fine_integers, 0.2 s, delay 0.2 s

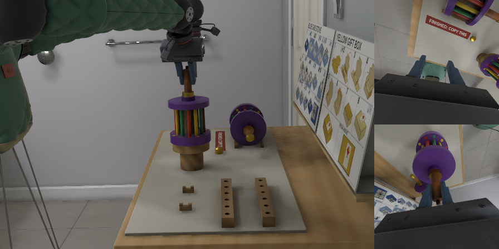R 691 -186 268, 12 41 -90, -96 27 0, 20. L 720 111 240, 0 0 -100, 0 -100 0, 53. Camera 646 -1591 509, 2 97 -26, 100 -4 -5
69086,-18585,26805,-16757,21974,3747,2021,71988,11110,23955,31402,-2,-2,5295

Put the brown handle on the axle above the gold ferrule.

69217,-18583,26582,-16863,22114,3649,3523,72123,11050,23920,31401,-8,-14,5295
